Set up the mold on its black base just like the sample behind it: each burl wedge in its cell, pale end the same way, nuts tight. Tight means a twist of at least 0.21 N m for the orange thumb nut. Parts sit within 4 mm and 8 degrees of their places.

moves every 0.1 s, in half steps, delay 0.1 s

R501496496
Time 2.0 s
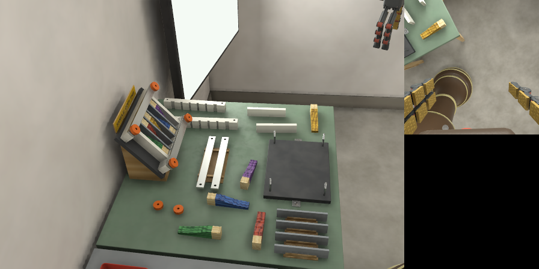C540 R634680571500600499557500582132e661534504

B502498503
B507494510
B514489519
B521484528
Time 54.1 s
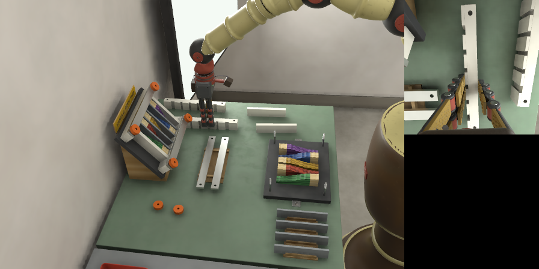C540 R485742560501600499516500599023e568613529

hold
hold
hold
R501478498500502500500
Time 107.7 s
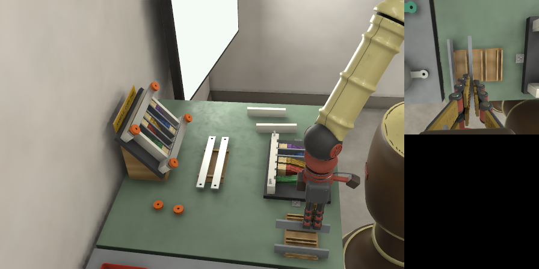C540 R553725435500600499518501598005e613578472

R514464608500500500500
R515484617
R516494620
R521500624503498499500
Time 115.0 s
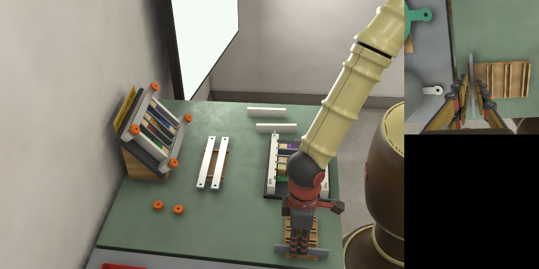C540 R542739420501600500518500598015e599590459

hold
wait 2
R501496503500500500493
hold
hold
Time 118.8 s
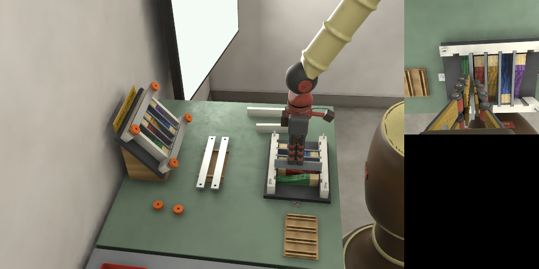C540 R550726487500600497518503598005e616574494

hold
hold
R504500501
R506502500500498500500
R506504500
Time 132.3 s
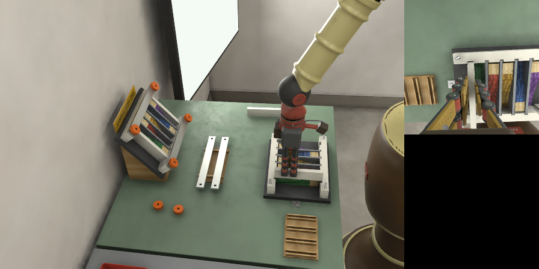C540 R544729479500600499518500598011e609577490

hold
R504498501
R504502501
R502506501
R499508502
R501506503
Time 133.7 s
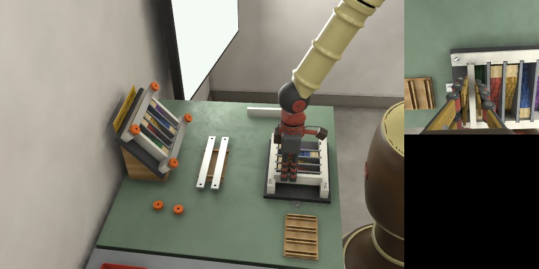C540 R544735479500600499518501598011e605580490

R503508503
R503506503
R503506503
R503508503
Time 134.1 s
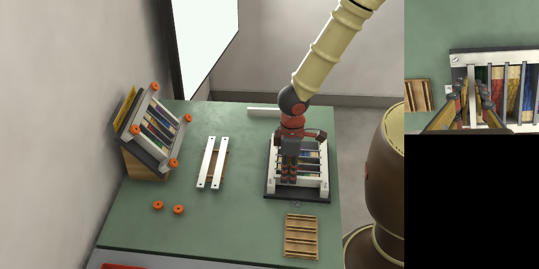C540 R544737479500600499518501598011e604581489

R503506503
hold
hold
hold
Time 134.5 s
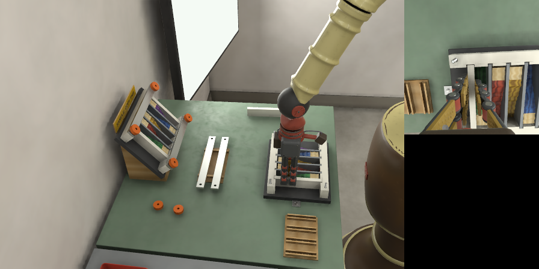C540 R544738479500600499518501598011e603582489

R503498503500500500515
R503498503500500500505
hold
hold
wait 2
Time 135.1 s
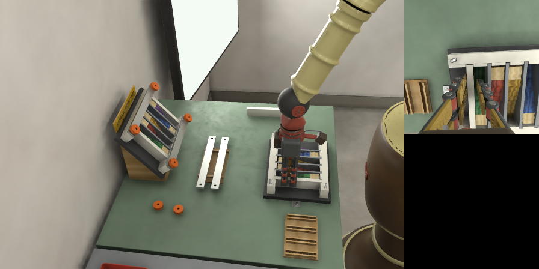C540 R545738480500600499518501598018e603582489

hold
hold
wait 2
R502480501500500500518
R500462504
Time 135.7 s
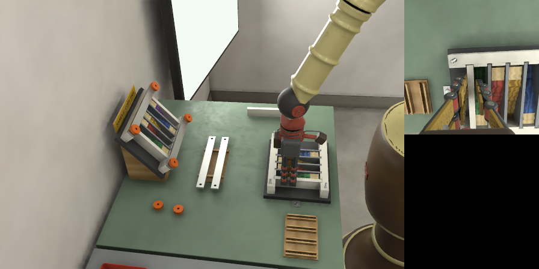C540 R544737480500600499518501598016e604582489

R501440526
R503434555
R501448592
R500474622
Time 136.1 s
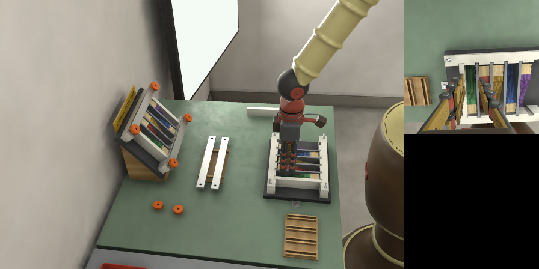C540 R544726490500600499518501598034e612576495

R502492634
R506498635503498499500
R509498634
R509494634
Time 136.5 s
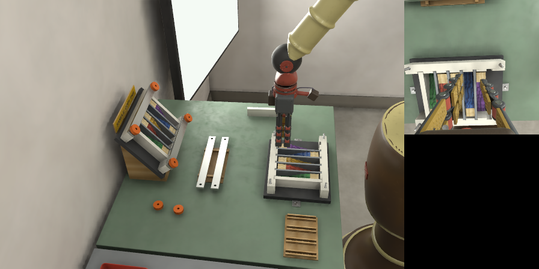C540 R544725518501600498517502599034e612576506

R506494635
R506496635
R506500635503498499500
R506504635
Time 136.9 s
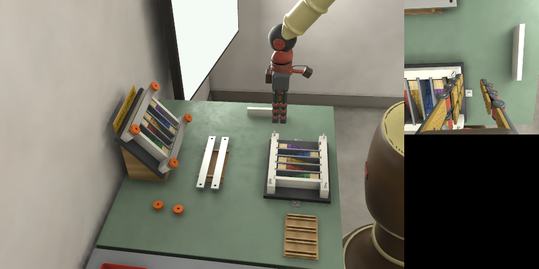C540 R545725545501600498517502599034e610578517

R502510629
R500514616
R501522580
R503526542504498501500
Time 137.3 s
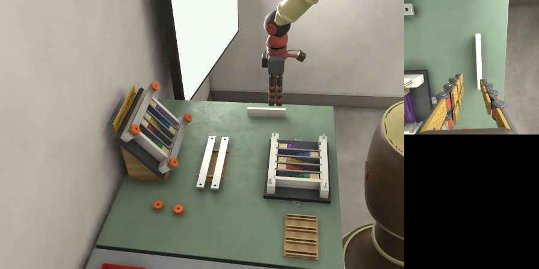C540 R545728569501600498516502599034e606583529

R503518514
hold
hold
hold
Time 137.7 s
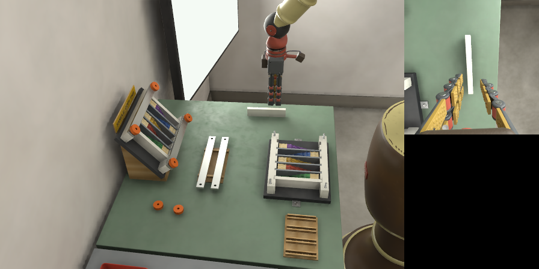C540 R545730571500600499515501599034e605584531

hold
hold
R501498496
R500498496
hold
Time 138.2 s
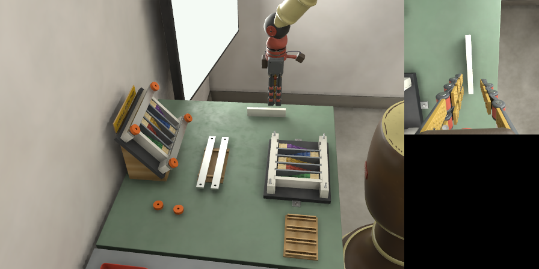C540 R545731570500600499515500599034e605584531

hold
hold
R501512496
R502528494500500500487
R500540494
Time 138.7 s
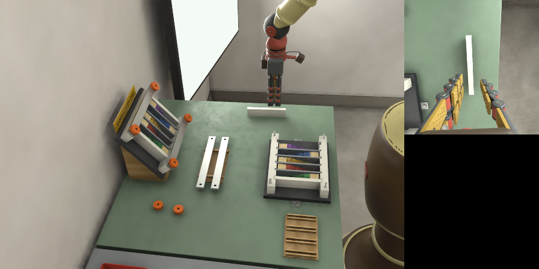C540 R545733570500600499515501599034e603586531

R500540496
R501532498
R503520499
R500506500
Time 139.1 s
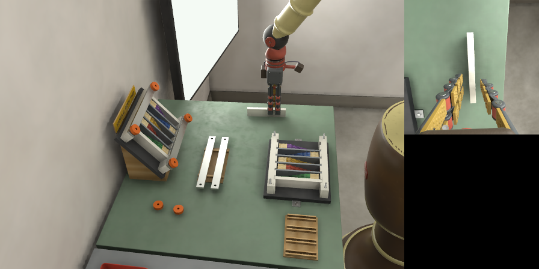C540 R544741570501600499515501599034e600590533

hold
hold
hold
hold
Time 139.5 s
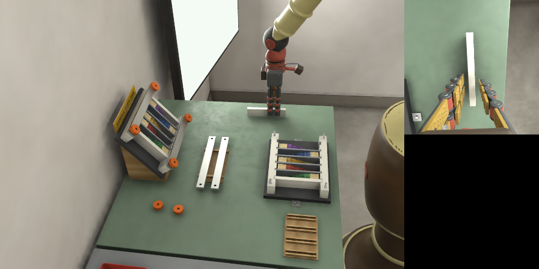C540 R544742570500600499515501599021e600590534

hold
R503498499
R504498500500500500490
hold
hold
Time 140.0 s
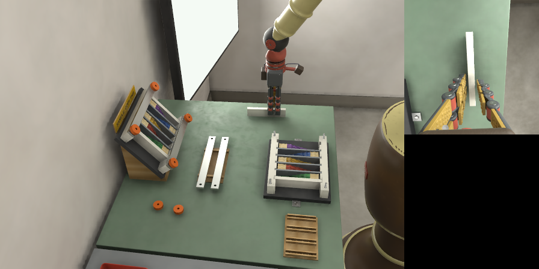C540 R545742570500600499515501599021e600590534

hold
hold
hold
R501496498500500500494
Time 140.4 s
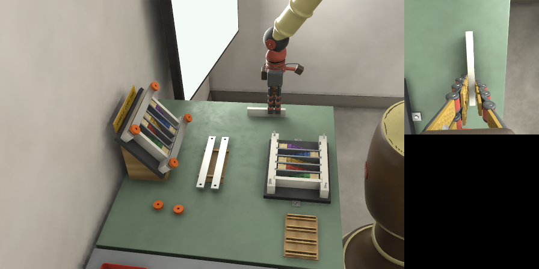C540 R545742570501600499515501599012e600590534

R501496498500500500494
R503496499500500500494
hold
hold
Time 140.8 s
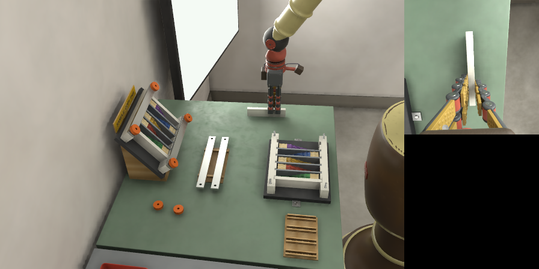C540 R545742570501600499515501599011e600590534

R501498498
hold
hold
hold
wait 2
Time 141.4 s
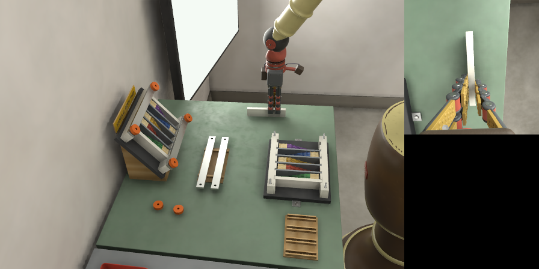C540 R545742570500600499515501599011e600590534

R503478497
R502458494
R503428486
R511412472500502500500
R523408447
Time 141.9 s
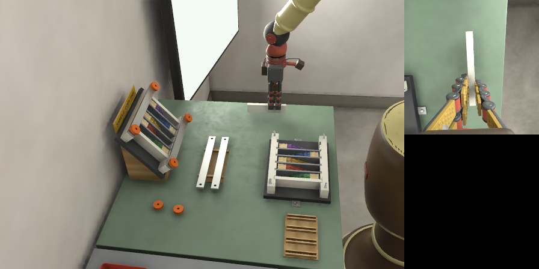C540 R545732568500600500516500599011e606582528

R533422420
R538450401
R540474391498502499500
R544490386
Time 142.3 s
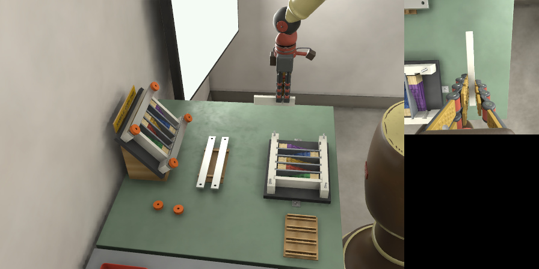C540 R552718551500600500516500599011e619573515

R546496387
R547510388
R543522392498502499500
R534532417
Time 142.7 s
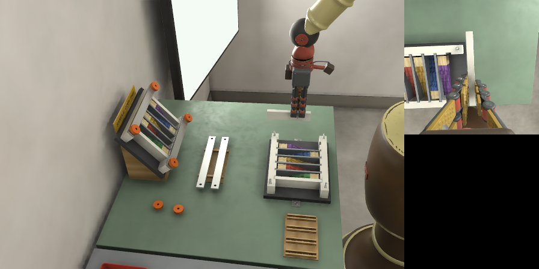C540 R561719528500600501517499598011e627570505

R523536445
R513534473
R506526490
R505512498
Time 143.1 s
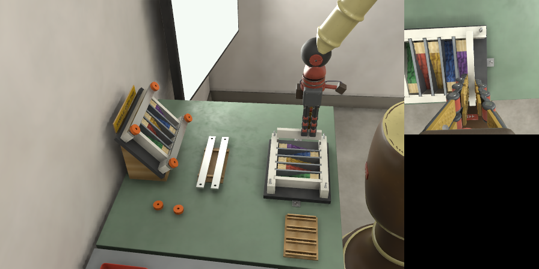C540 R565727517501600500518500598011e624572504

hold
hold
R502498501
hold
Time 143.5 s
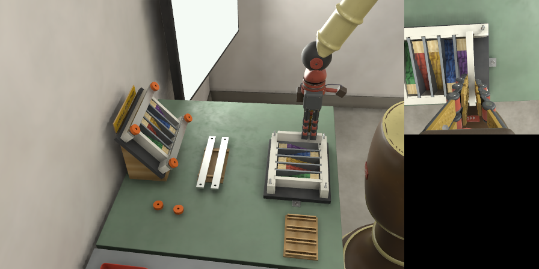C540 R565728517500600500518500598011e624572504

hold
R503498503
hold
R503496503
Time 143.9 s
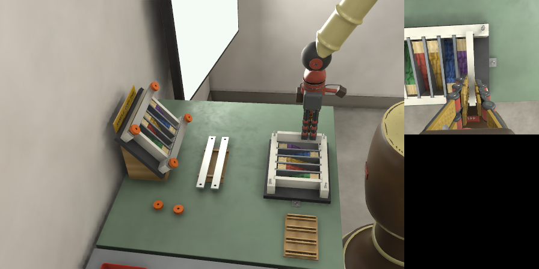C540 R565728517500600500518500598011e624573504

R501496503
hold
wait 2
R501498503
R500502504
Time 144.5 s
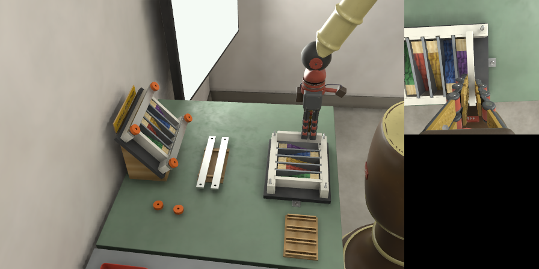C540 R565728517500600500518500598011e624573504

R501506503
R502508501
R504508501
R504506501
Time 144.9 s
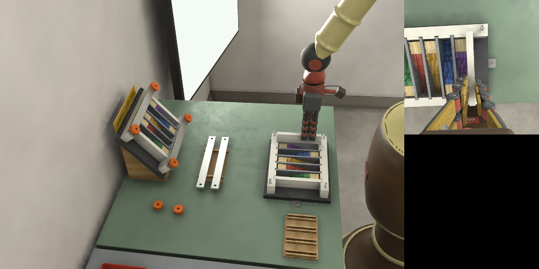C540 R565730518501600500518500598011e622573505

R504506501
R504508501
R503508503
R503508503
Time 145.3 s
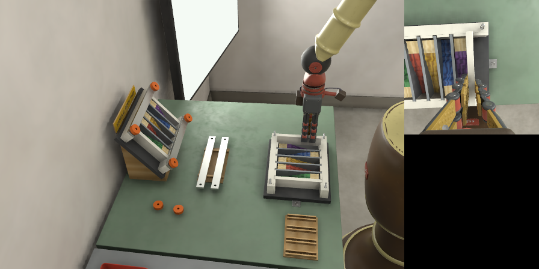C540 R565732518500600500518500598011e621574505

R501508503
R502510501
R504510501
R504508501
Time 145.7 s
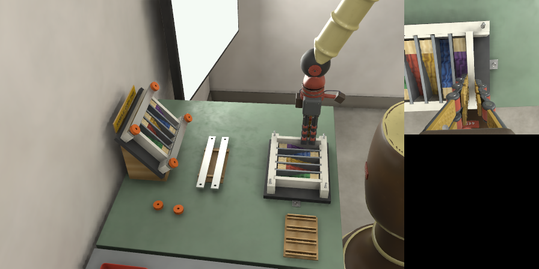C540 R565734518500600500518500598011e619575506

R501506503
R501508503
R501508503
R502506501
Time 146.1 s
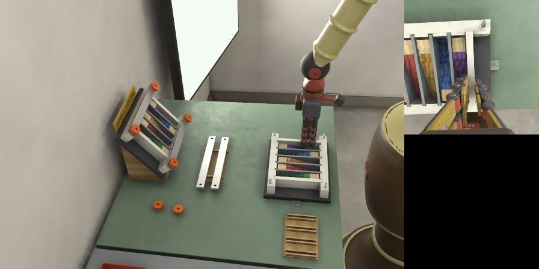C540 R565737518500600500518500598011e616577506

hold
hold
hold
hold
hold
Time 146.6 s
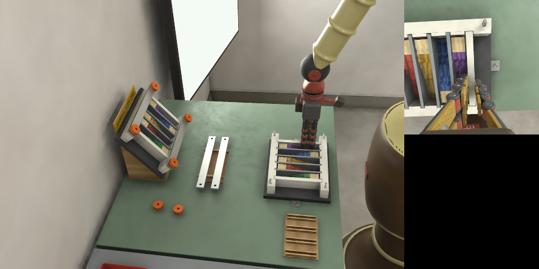C540 R565738518501600500518500598011e616577506

hold
hold
R504496501500500500514
R504496501500500500505
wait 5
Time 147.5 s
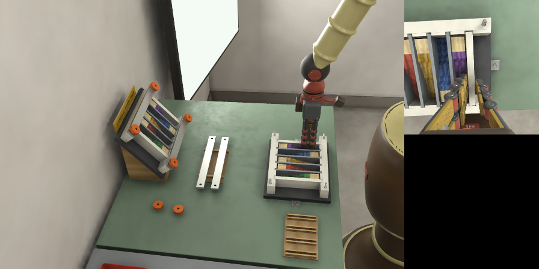C540 R565738518501600500518500598016e616577506

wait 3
R502480501500498500516
R494464500500494500500
R458464499500472500500
R418476501500446500500
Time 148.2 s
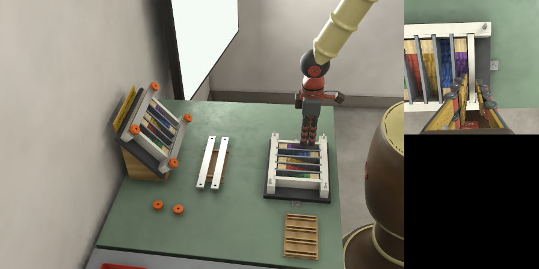C540 R562732517500600500510500600019e618575505

R386488501498426499500
R373496501498418499500
R370498499499414502500
R368496498499412502500
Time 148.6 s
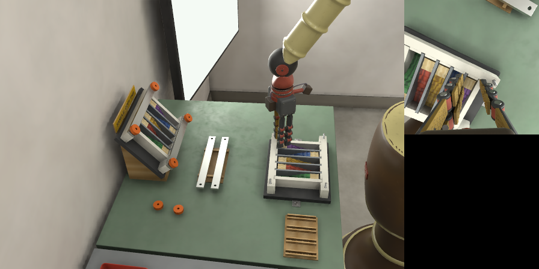C540 R536732517502600500454501589032e602581506

R367494500499412502500
R368496503499414502500
R375500503499418504500
R386504501500424504500
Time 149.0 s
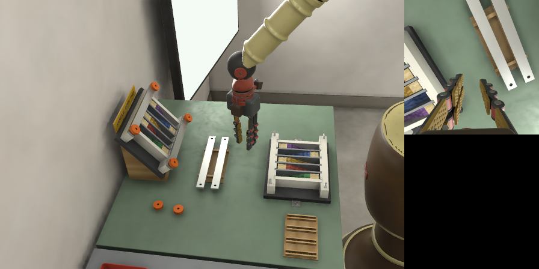C540 R508732517502600500411502545032e585591507

R418508501500444504500
R453510499500466504500
R484506502499486504500
R497500501499496502500
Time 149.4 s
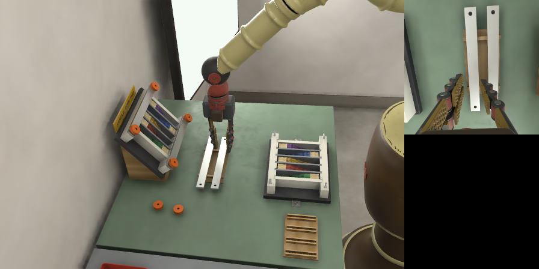C540 R495734516501600500401501517032e577598507

R503496503
hold
hold
hold
R500512500
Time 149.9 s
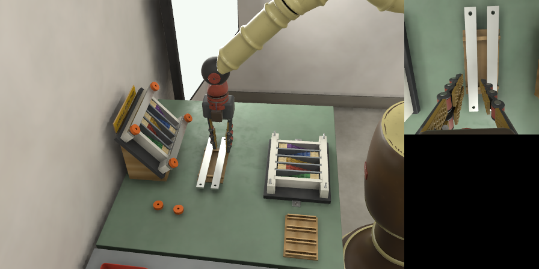C540 R495734517501600500401501517032e577598507

R501526498499502502500
R501532498
R502522501
R502510501
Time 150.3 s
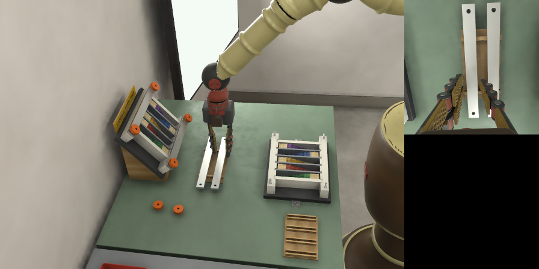C540 R494739516500600500402500518032e575600507

R504500501
hold
hold
hold
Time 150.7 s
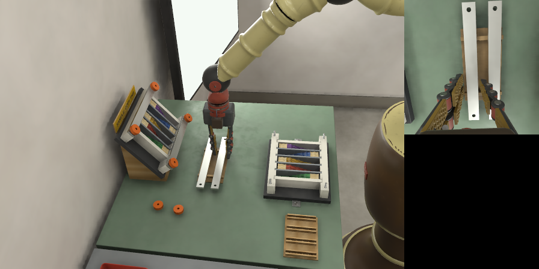C540 R495740516500600500402500518032e574601507

R502500501
R504502501
R506502500
R504504500
R503506499
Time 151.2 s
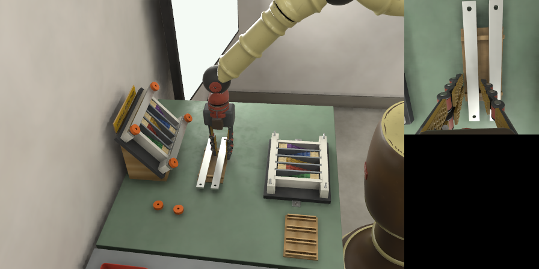C540 R495741516500600500402500518032e574602507

R502508501
hold
hold
hold
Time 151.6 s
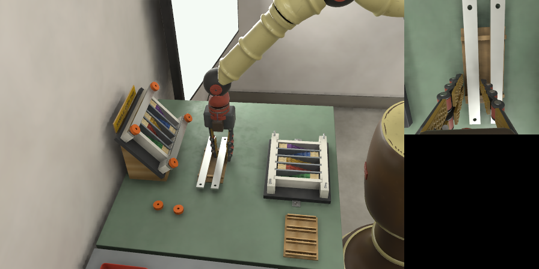C540 R495743516500600500402500518032e574602507

hold
R502496501500500500481
hold
hold
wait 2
